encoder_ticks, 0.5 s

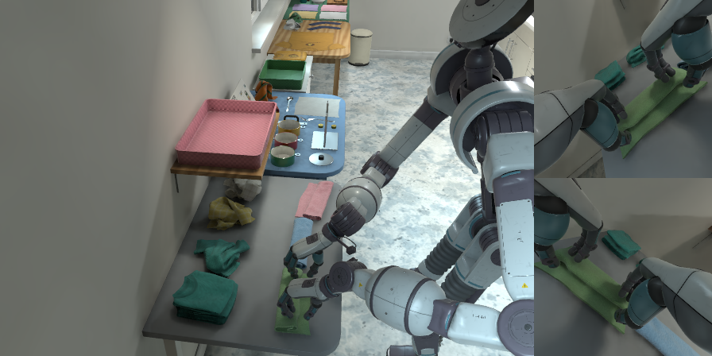R joints 41 9 -71 105 -9 -85 62, 514 203 790, 9 -1 -100, 98 18 9, 27, tips 21 34 153, 30 82 155, 6 82 155. L joints 5 66 -25 119 21 -41 45, 510 365 789, 9 1 -100, -98 17 -9, 28, tips 21 -34 153, 30 -82 154, 6 -82 154. Torso joints 535. Base. Camera 456 1285 1892, 13 -82 -56, -99 -15 -1
2519,2154,1245,3239,1946,1077,2748,27,21,34,153,30,82,155,6,82,155,2109,2796,1766,3406,2284,1577,2557,28,21,-34,153,30,-82,154,6,-82,154,535,0,0,2048

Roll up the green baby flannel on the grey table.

2533,2141,1280,3229,2017,1054,2716,28,21,33,153,30,82,155,6,82,155,2184,2801,1729,3394,2386,1522,2504,28,21,-34,153,30,-83,154,6,-83,154,535,0,0,2048
